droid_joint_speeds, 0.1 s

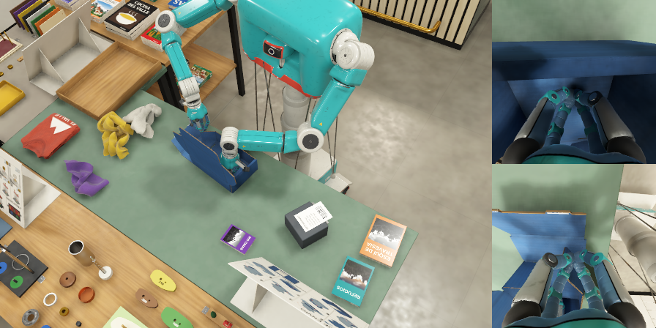R joints 51 49 -77 105 64 -61 -71, 396 -178 53, 7 20 -98, -76 64 8, 0, tips 0 -6 122, 8 0 122, 0 7 123, -8 0 124. L joints 37 6 -44 73 29 -87 -82, 451 49 15, 10 -8 -99, 66 75 1, 0, tips 0 4 123, 6 0 123, 0 -5 123, -6 0 124. Torso joints 544. Base. Camera 995 894 1501, -34 -46 -82, -72 69 -8

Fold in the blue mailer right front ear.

[0.26, -0.54, 0.05, -0.73, 0.45, -0.25, -0.26, 1.00, 0.000, 0.000, 0.000, 0.000, 0.000, 0.000, 0.000, 0.000, 0.000, 0.000, 0.000, 0.000, 0.00, 0.00, 0.00, 0.01, 0.00, 0.00, 0.00, 1.00, 0.000, 0.000, 0.000, 0.000, 0.000, 0.000, 0.000, 0.000, 0.000, 0.000, 0.000, 0.000, 0.000, 0.000, 0.000, 0.00]
